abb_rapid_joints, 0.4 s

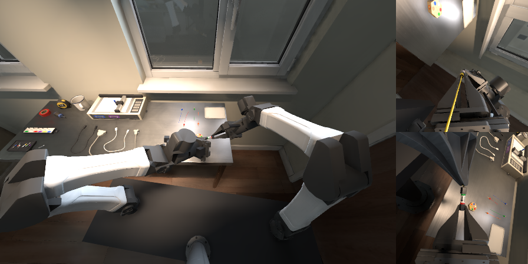R joints 23 16 99 47 54 89, 371 -18 208, -1 64 -77, 87 38 31, 12. L joints 53 -17 140 -5 99 -58, 340 35 220, 65 -61 -46, 61 6 79, 8. Camera 26 10 716, 58 8 -81, 14 -99 0
T_ROB_R: MoveAbsJ [23.2,16.0,99.1,47.0,53.8,89.4], vmax, fine, tool0;
T_ROB_R: g_MoveTo 12.5;
T_ROB_L: MoveAbsJ [52.7,-17.0,139.7,-5.0,98.6,-58.0], vmax, fine, tool0;
T_ROB_L: g_MoveTo 8.0;

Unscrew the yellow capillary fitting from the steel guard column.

T_ROB_R: MoveAbsJ [23.7,3.8,121.6,16.2,54.4,96.7], vmax, fine, tool0;
T_ROB_R: g_MoveTo 2.5;
T_ROB_L: MoveAbsJ [38.4,-11.5,123.0,16.6,73.8,-19.7], vmax, fine, tool0;
T_ROB_L: g_MoveTo 0.0;
